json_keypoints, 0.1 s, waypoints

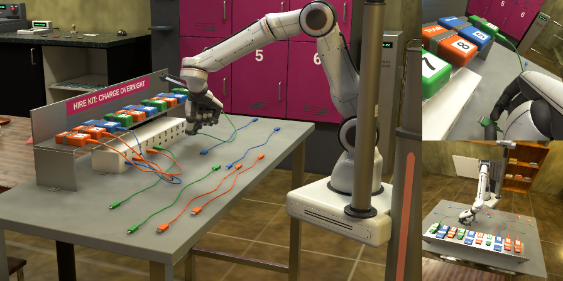R 618 167 859, 16 7 -98, 41 -91 0, 2, tips 26 50 155, 26 82 157, 9 64 88, -14 61 79, -31 60 72. Base. Camera -864 1466 1401, 70 -66 -28, -68 -73 0
{"arm": {"points": [598.0, 158.5, 977.0, 613.1, 177.2, 858.9, 622.0, 157.3, 858.9], "thumb": [25.8, 50.0, 155.3], "index": [25.5, 81.7, 157.1], "middle": [9.0, 64.3, 88.3], "ring": [-14.3, 61.5, 79.2], "little": [-31.3, 60.1, 72.0]}, "base": [0.0, 0.0, 0.000]}

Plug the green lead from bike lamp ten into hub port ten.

{"arm": {"points": [618.6, 166.2, 959.6, 634.4, 184.2, 841.6, 642.6, 165.7, 841.6], "thumb": [28.8, 75.2, 140.9], "index": [31.0, 57.9, 141.9], "middle": [9.0, 64.6, 87.6], "ring": [-15.1, 61.3, 77.7], "little": [-30.7, 59.5, 71.1]}, "base": [0.1, -0.4, 0.000]}
